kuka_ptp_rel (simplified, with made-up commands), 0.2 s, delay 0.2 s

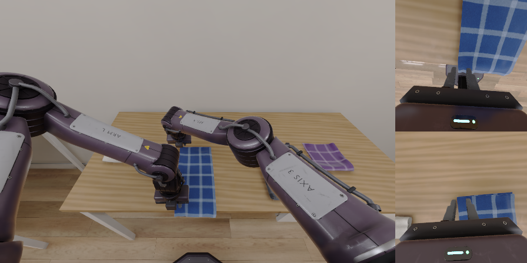R joints 84 -17 -118 37 -57 -4 -30, 646 85 879, 40 0 -91, 0 -100 0, 24. L joints 104 21 -129 121 -55 -4 5, 340 86 876, 0 0 -100, 1 -100 0, 24. Torso joints 769. Base. Head 0 45. Camera 138 1 1482, 70 0 -71, 0 -100 0

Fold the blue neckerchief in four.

R: PTP_REL {A1 1.05, A2 2.76, A3 1.07, A4 5.19, A5 0.06, A6 -2.19, A7 2.05}
L: PTP_REL {A1 0.20, A2 0.33, A3 0.19, A4 0.49, A5 -0.25, A6 -0.41, A7 1.14}
